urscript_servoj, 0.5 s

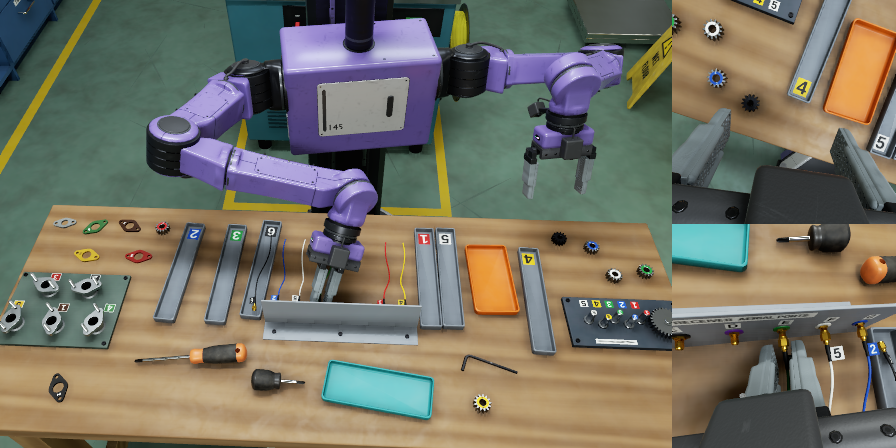R joints 108 33 74 113 -81 -115 120, 541 -137 38, 59 -35 -73, -15 -93 33, 15. L joints 104 86 108 128 -42 -122 85, 419 331 154, 37 0 -93, 0 -100 0, 94. Torso joints 565. Base. Camera 1093 -172 950, -62 7 -78, 12 99 0
servoj([1.8840, 0.5686, 1.2833, 1.9796, -1.4163, -2.0025, 2.1025]) # right
rq_move(215) # right
servoj([1.8189, 1.4962, 1.8815, 2.2339, -0.7385, -2.1241, 1.4753]) # left
rq_move(0) # left
set_torso([0.565])
set_base([0.000, 0.000, 0.0000])

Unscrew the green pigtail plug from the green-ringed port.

servoj([1.7083, 0.9403, 1.4677, 2.1606, -1.7693, -1.4325, 2.0170]) # right
servoj([1.8175, 1.4961, 1.8824, 2.2334, -0.7390, -2.1247, 1.4753]) # left
set_base([0.000, 0.000, -0.0005])
